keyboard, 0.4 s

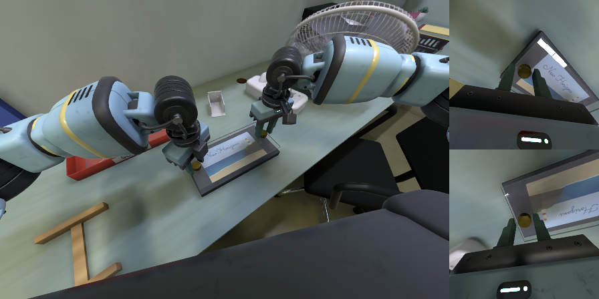R 132 372 345, 0 100 1, -90 0 -44, 36. L -84 372 218, 1 100 0, 50 0 86, 36. Base. Camera 1187, 0 81 59, 100 0 0

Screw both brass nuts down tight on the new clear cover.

R> a1 e10 x16 L> e10 x16
